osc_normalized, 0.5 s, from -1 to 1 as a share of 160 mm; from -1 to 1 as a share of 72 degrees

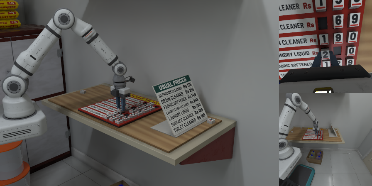R 562 -145 914, 1 -1 -100, 28 -96 1, 27. Base. Camera -110 -1522 1501, 47 82 -31, 86 -50 -1

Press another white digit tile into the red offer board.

[0.003, 0.006, -0.059, 0.000, 0.000, 0.000, 0.68, 0.000, 0.000, 0.000]
